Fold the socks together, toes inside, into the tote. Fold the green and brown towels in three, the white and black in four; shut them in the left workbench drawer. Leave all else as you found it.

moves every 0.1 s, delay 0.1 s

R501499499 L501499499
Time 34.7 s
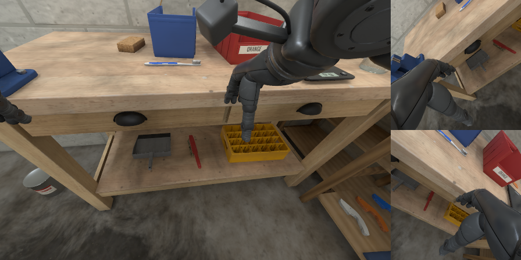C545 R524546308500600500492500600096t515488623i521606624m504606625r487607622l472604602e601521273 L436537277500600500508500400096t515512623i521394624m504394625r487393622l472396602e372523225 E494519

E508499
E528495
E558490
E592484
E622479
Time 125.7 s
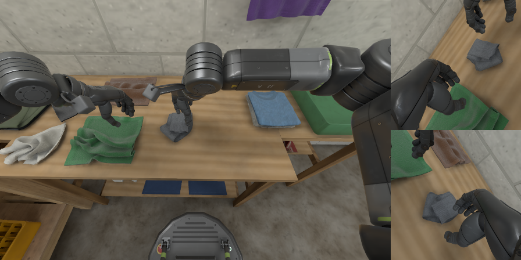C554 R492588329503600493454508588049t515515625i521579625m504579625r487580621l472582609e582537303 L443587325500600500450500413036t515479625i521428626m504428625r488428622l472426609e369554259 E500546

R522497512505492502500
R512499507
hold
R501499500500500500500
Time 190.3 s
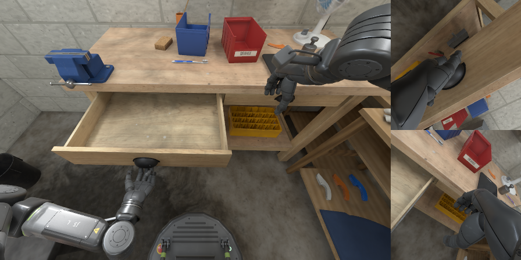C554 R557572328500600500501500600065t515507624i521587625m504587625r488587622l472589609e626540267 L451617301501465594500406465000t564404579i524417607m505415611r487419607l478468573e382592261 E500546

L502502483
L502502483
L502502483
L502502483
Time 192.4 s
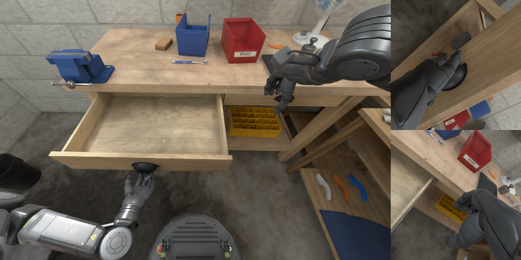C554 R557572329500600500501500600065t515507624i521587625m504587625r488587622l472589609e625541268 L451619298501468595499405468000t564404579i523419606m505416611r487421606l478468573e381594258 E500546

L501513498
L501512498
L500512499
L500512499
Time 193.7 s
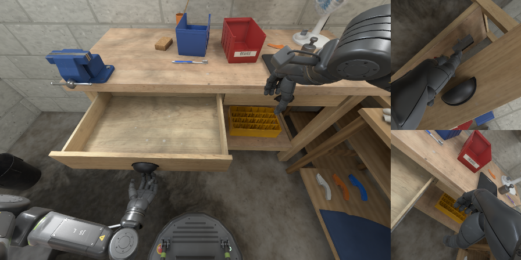C554 R557572329500600500501500600065t515507624i521587625m504587625r488587622l472589609e625540268 L451628298501469595499405469000t564404579i523420605m505416611r487422606l478468573e383596257 E500546

B453500500
B446500500
B447500500
B456500500
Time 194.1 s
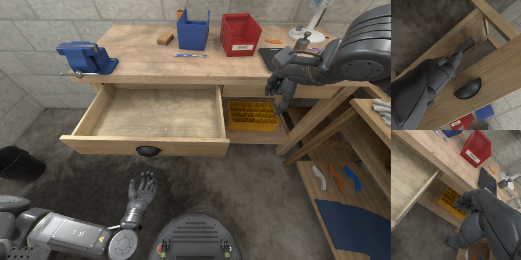C553 R557571328500600500501500600065t515507624i521587625m504587625r488587622l472589609e626540271 L451627297501469595499405469000t564404579i523420605m505416611r487422606l478468573e383597260 E500546

B471500500
B487500501
hold
hold
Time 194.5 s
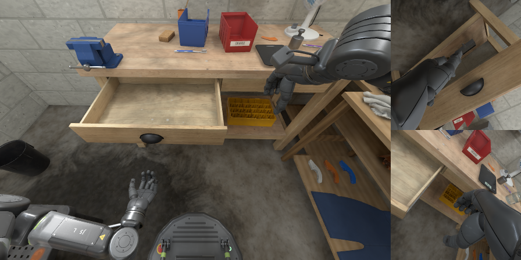C553 R557572330500600501501499600065t515507624i521587625m504587625r488587622l472589609e625541270 L451628299501469595499405469000t564404579i523420605m505416611r487422606l478468573e383596259 E500546

hold
hold
hold
hold
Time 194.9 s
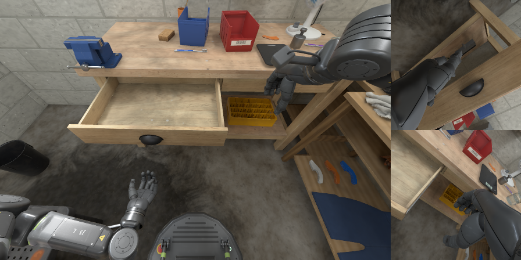C554 R557572329500600500501500600065t515507624i521587625m504587625r488587622l472589609e625541268 L452628298501469595499405469000t564404579i523420605m505416611r487422606l478468573e383596257 E500546

hold
hold
L500487501504500500500
L501472502509500500500
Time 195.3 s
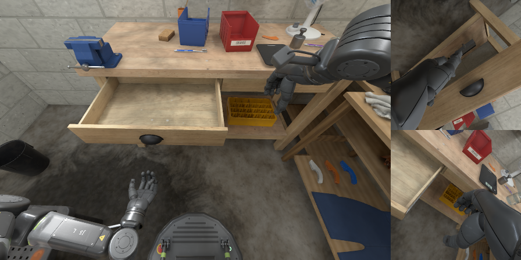C554 R557572329500600500501500600065t515507624i521587625m504587625r488587622l472589609e625541268 L451628298501469595499405469000t564404579i523420605m505416611r487422606l478468573e383596257 E500546

L501457506514500500500
L501450510517500500500
L501448515520500500500e500492511
L501452518520499500500e501491514
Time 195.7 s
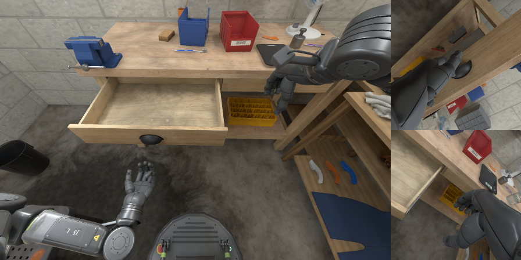C554 R557572329500600500501500600065t515507624i521587625m504587625r488587622l472589609e625541268 L452611301501452588498412452000t564404579i523420605m505416611r487422606l478468573e382595258 E500546

L502459521520500500500e502491515
L501464524518500500500
L501470530
L500473538501500500500
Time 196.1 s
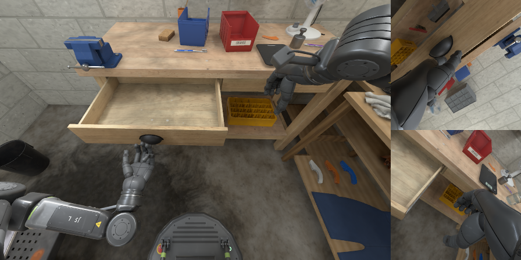C554 R557572329500600500501500600065t515507624i521587625m504587625r488587622l472589609e625541268 L453595308501432573499427432000t564404579i523420605m505416611r487422606l478468573e382591263 E500546

L500477546493500500500
L500479550489500500500e497473519
L500482544488501497500
L501484534489502494500
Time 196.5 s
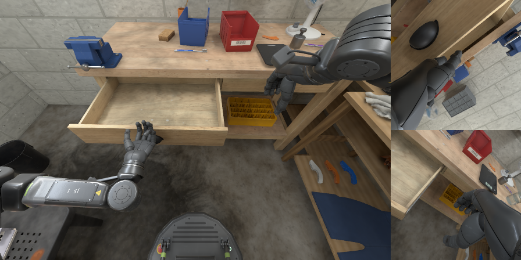C554 R557572329500600500501500600065t515507624i521587625m504587625r488587622l472589609e625541268 L453587326501438578499422438000t564404579i523420605m505416611r487422606l478468573e381584269 E500546

L502487523491504488500
L504487516493505483500
L506487513493505480500
L508487512493505481500
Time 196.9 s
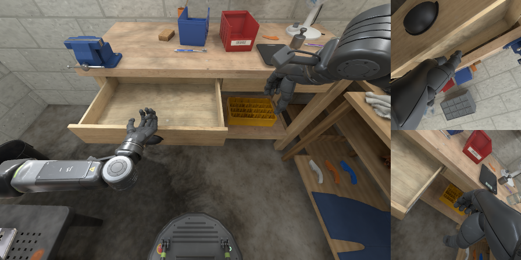C554 R557572329500600500501500600065t515507624i521587625m504587625r488587622l472589609e625541268 L454582336495448585482417448000t564404579i523420605m505416611r487422606l478468573e380577272 E500546

L509487512493506481500
L510488511494506481500
L511488510494506480500
L512488510494505480500
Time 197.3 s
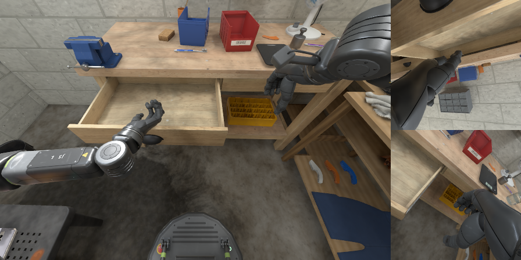C554 R557572329500600500501500600065t515507624i521587625m504587625r488587622l472589609e625541268 L457578341489458590457420457000t564404579i523420605m505416611r487422606l478468573e380574273 E500546

L512488509494505480500e501492505
L512489508493505481500
L513490507493506481500
L513491506494506481500
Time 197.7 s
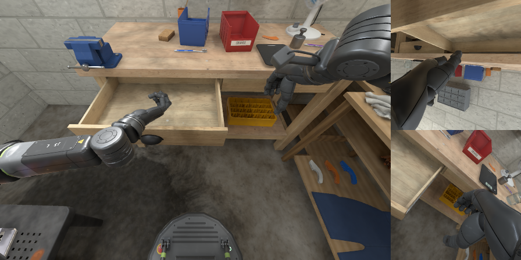C554 R557572329500600500501500600065t515507624i521587625m504587625r488587622l472589609e625541268 L462575345486469594435431468000t564404579i523420605m505416611r487422606l478468573e380572275 E500546

L512491505494506480500
L511491504494505480500
L509492504494505480500
L509493503494505480500
